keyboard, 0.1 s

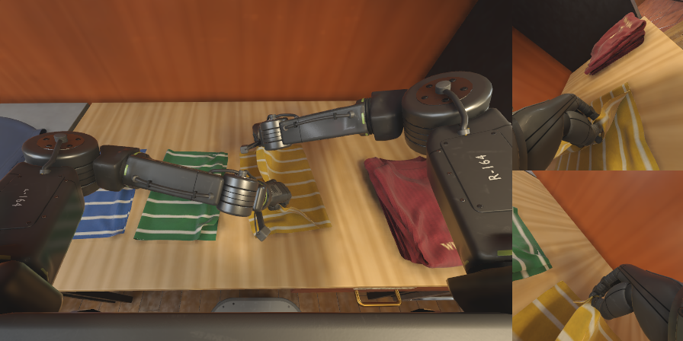R 11 521 473, 0 99 14, -25 -13 96, 0, tips 11 40 101, 18 46 105, 8 49 106, -10 41 102, -23 43 92. L 54 521 248, 0 100 7, -84 4 -54, 0, tips 14 -46 100, 18 -49 106, 4 -32 102, -11 -39 102, -23 -39 91. Base. Head 0 54. Camera 1399, 0 82 58, 100 0 0

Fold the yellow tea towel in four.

R> a6 f6 s2 L> a6 f7 s1 q4
